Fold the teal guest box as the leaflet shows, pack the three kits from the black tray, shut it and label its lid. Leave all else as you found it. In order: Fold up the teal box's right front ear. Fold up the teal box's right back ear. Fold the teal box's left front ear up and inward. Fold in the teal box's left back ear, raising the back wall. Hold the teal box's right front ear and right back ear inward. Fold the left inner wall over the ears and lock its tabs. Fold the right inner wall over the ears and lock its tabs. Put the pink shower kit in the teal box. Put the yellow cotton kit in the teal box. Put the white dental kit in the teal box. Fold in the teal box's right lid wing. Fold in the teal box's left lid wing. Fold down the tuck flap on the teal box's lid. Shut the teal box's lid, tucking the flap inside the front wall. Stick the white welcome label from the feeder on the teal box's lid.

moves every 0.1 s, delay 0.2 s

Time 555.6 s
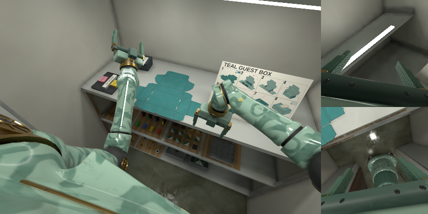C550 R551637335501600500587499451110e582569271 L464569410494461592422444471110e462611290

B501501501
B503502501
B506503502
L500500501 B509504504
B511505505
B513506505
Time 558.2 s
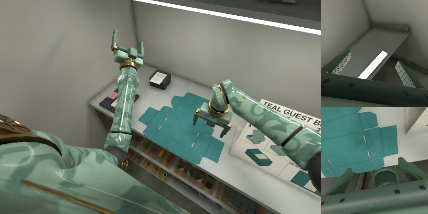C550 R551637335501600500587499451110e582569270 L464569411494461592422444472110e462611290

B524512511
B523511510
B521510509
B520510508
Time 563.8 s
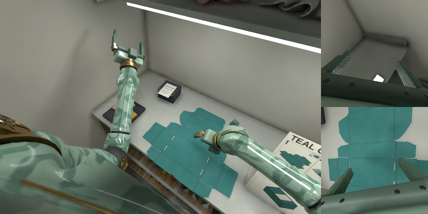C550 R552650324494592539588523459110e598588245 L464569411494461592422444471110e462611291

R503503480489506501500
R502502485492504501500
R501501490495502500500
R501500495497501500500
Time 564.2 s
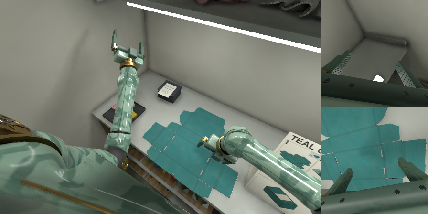C550 R554653314495598521582516445110e600587245 L464568411494461592422445471110e462611291

hold
hold
hold
L502499499500501501500
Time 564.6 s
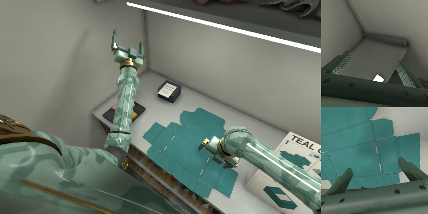C550 R555653311495599516581514443110e600587244 L464568411494461592422444471110e462611291

R500500499 L508499499500502503500
L517499499500505507500
L528499499500508511500
L539500497501512515500
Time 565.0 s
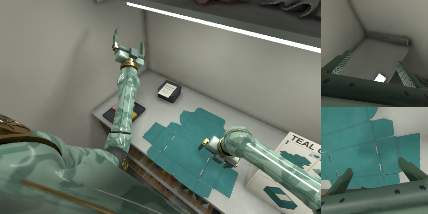C550 R555653311495599516581514443110e600587244 L467568410497461592423442473110e463611290

L550504494501515520500e490501501
L558510489501518524500e492501500
L564516483501521527500e494501500
L568524477501523531500e493501501
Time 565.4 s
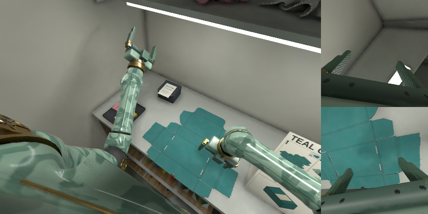C550 R555653311495599516581514443110e600587244 L485570409524463590436424486110e461611291

L569533470501525534500e493501501
L566544462501527537500e493501501
L559554455501528539500e492501501
L548562450501529540500e492501501
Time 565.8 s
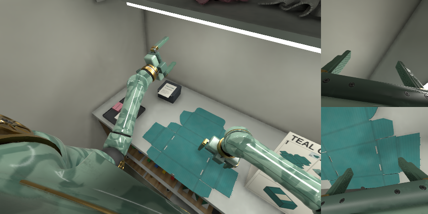C550 R555653311495599516581514443110e600587244 L514581398565483574475403500110e459612290

L535567447501529541500e492500501
L520571445501529542500e492500502
L505570446501528541500e492500502
L492567450501527539500e493500502
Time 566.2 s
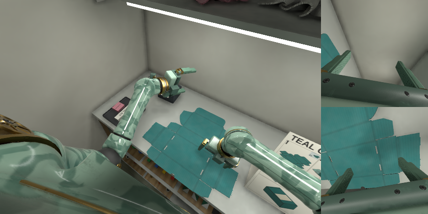C550 R555653311495599516581514443110e600587244 L532608378586529543533406496110e457612290

L480562455501526538500e493500502
L471554461501524536500e494500502
L466544468502522533500e495500502
L465535475502520530500e496500502
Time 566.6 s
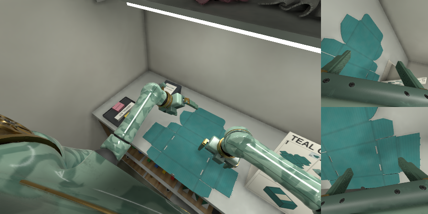C550 R555653311495599516581514443110e600587244 L528636358567573514574437474110e454612290

L465528480501517527500e497499502
L468521486501514523500e498499501
L474514490501511518500e498500501
L480509493501508513500e499500501
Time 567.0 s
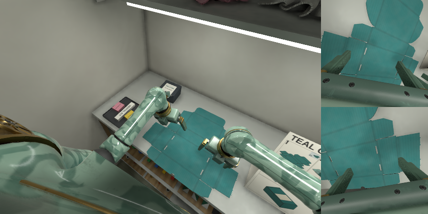C550 R555653311495599516581514443110e600587244 L513650348534594502583471451110e452613290

L488505496500505508500
R500499500 L494502498500502504500
hold
hold
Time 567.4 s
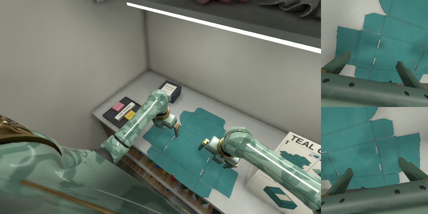C550 R555653311495599516581514443110e600587244 L506653345518598501581486443110e451613290

R493509506500500500460 L508508496500500500460
R485519512500501500460 L516517492500501500460
R480528515500501500460 L520526490500501500460
R481531516501500500460 L520530490500500500460
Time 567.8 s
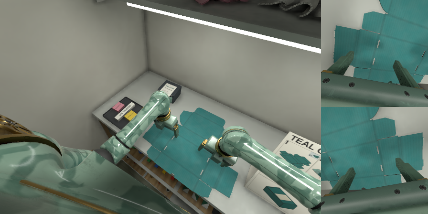C550 R553656313495599516581514443084e599588245 L508656344517599501581486442080e451613290

R486533512501500500460 L515531493500500500460
R493530506501501500470 L508528496500500499469
R497525502 L503523498
R498518501 L499517499
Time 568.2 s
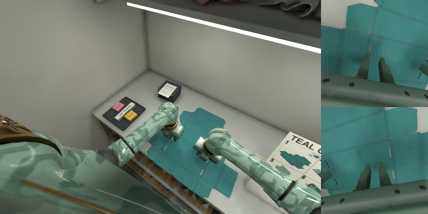C550 R546669318495599516580514442005e587593250 L515668341517599500580486442008e455613289

R492510501 L493509501
R485503501 L486503502
R480502502 L481502503500501501500
R481500502500501500500 L481502503500501501511
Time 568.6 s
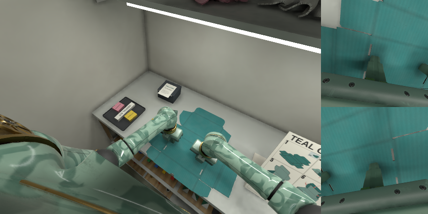C550 R544675319495598517580514442000e581595252 L514674341518598500580486442000e454613290

R488490495498501500500 L487497501501500503500
R499479486496500499500e515495498 L493492497503500505540
R508480471496499499500e526496488 L501490490503500505540
R512490456496500499500e530501477 L503492484503500506540
